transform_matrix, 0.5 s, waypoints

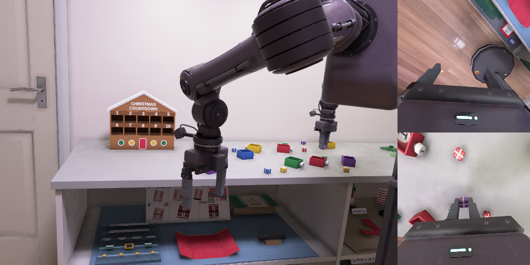R 325 -544 55, 0 0 -100, -24 -97 0, 20. L 271 387 72, 0 0 -100, 0 -100 0, 110. Base. Camera -180 930 372, 65 -73 -20, -74 -67 6
right matrix: 0.971 -0.239 0.000 0.325 -0.239 -0.971 0.002 -0.544 0.000 -0.002 -1.000 0.055; gripper: 0.020
left matrix: 1.000 0.000 -0.002 0.271 0.000 -1.000 0.000 0.387 -0.002 0.000 -1.000 0.072; gripper: 0.110
base: 0.000 0.000 0.000

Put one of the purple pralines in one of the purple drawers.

right matrix: 0.989 0.147 0.002 0.251 0.147 -0.989 0.001 -0.524 0.002 -0.001 -1.000 0.077; gripper: 0.017
left matrix: 1.000 0.000 -0.001 0.270 0.000 -1.000 -0.001 0.387 -0.001 0.001 -1.000 0.072
